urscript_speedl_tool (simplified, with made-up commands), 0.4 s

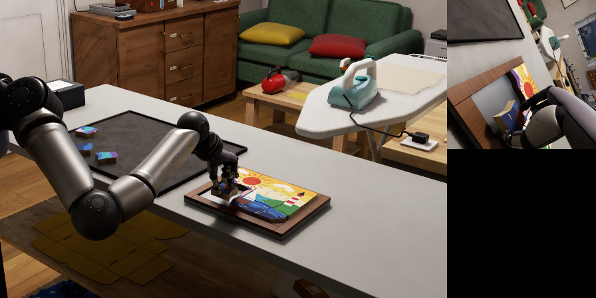R 23 632 1249, 17 98 -11, 56 0 83, 21, tips 12 16 104, 13 61 106, 6 38 53, -9 36 47. Base. Camera 1522, 1 39 92, 100 -3 0

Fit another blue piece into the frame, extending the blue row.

speedl(in_tool([-0.003, -0.001, 0.019, 0.00, 0.00, 0.00]), a=5)
rq_move(237)
set_thumb([0.000, 0.000, 0.000])
set_index([0.000, 0.000, 0.000])
set_middle([0.000, 0.000, 0.000])
set_ring([0.000, 0.000, 0.000])
set_base([0.000, 0.000, 0.000])
